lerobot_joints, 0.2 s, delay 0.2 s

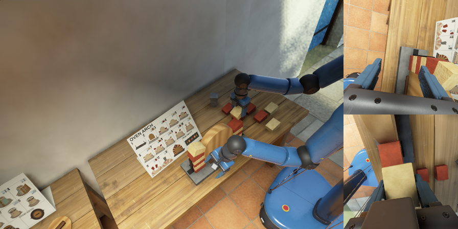R joints -39 41 66 0 -107 -39, 528 152 260, 0 0 -100, 98 -21 0, 59. L joints 40 6 113 0 -94 -142, 438 516 242, 32 27 -91, 93 -25 26, 78. Torso joints 815. Base. Camera 144 890 1194, 54 -39 -74, -72 -68 -16
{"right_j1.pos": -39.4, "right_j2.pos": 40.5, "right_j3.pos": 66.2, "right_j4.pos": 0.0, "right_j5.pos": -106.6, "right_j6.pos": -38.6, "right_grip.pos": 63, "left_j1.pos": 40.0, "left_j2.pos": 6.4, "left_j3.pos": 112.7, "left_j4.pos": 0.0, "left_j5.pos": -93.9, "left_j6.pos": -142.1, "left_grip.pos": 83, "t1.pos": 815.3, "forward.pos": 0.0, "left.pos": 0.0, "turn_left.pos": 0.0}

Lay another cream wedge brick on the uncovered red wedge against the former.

{"right_j1.pos": -43.5, "right_j2.pos": 46.8, "right_j3.pos": 52.4, "right_j4.pos": -0.9, "right_j5.pos": -100.2, "right_j6.pos": -34.7, "right_grip.pos": 45, "left_j1.pos": 40.0, "left_j2.pos": 6.3, "left_j3.pos": 112.8, "left_j4.pos": 0.0, "left_j5.pos": -94.0, "left_j6.pos": -142.0, "left_grip.pos": 83, "t1.pos": 815.4, "forward.pos": 0.0, "left.pos": 0.0, "turn_left.pos": 0.0}
